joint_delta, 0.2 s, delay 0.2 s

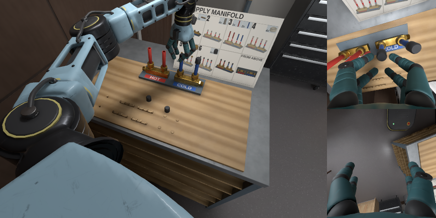R joints 150 54 -130 92 -58 101 119, 448 -320 360, 0 0 -100, 0 100 0, 112, tips 19 -66 131, 19 66 131, -19 66 131, -19 -66 131. L joints 85 52 -74 66 -98 99 -71, 564 396 174, 0 0 -100, 12 -99 0, 31, tips 18 23 130, 19 -24 131, -19 -15 128, -19 15 129. Torso joints 732. Base. Head 44 53. Camera 109 52 563, 43 42 -80, 69 -72 0

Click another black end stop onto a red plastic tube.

R500500500501500500501500t500500500i500500500m500500500r500500500 L495583517665532528528502t500501500i500499500m500491502r500509502 B500500500
